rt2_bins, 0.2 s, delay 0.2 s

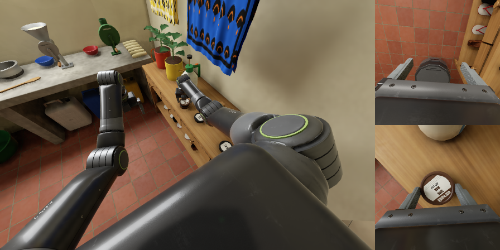R 690 -379 50, 20 -14 -97, -57 -82 0, 80. L 608 -15 198, 0 0 -100, 0 -100 0, 110. Camera 119 -40 688, 49 -31 -82, -53 -85 0

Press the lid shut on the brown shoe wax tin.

0 128 128 124 128 128 128 91 128 128 128 128 128 128 0
